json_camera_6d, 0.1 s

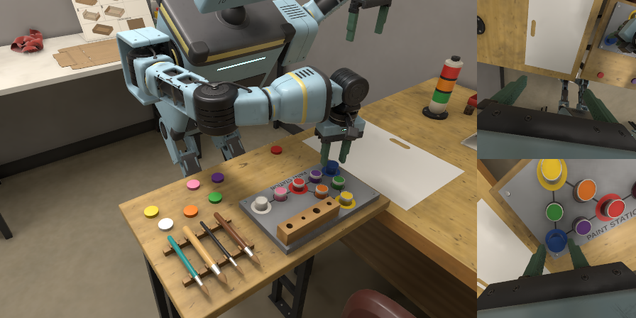R 252 1 925, 0 81 59, -97 14 -20, 43. L 354 -354 971, 0 80 59, -83 33 -45, 110. Base. Camera 610, 0 -80 -59
{"right": {"position": [0.252, 0.001, 0.925], "rotation": [0.248, 0.569, -0.784, -0.969, 0.142, -0.204], "gripper": 0.043}, "left": {"position": [0.354, -0.354, 0.971], "rotation": [0.562, 0.490, -0.666, -0.827, 0.335, -0.451], "gripper": 0.110}, "base": [0.000, 0.000, 0.000]}

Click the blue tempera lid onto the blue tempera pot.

{"right": {"position": [0.252, -0.001, 0.923], "rotation": [0.249, 0.569, -0.784, -0.969, 0.142, -0.204], "gripper": 0.043}, "left": {"position": [0.354, -0.354, 0.971], "rotation": [0.562, 0.490, -0.666, -0.827, 0.335, -0.451], "gripper": 0.110}, "base": [0.000, 0.000, 0.000]}
